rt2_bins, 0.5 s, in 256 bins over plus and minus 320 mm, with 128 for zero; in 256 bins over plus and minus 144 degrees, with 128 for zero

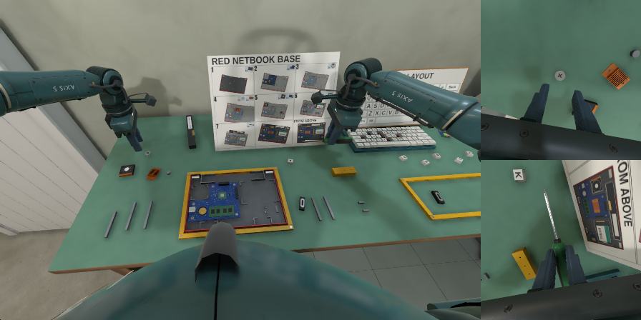R 542 -337 893, 1 1 -100, 100 -10 1, 16. L 591 289 877, 0 1 -100, -98 -20 0, 36. Base. Head -5 48. Camera 108 -7 1300, 67 -6 -74, -9 -100 0

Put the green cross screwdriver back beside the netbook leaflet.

0 129 128 110 128 128 128 255 128 128 128 128 128 128 171 128 128 128 128 128
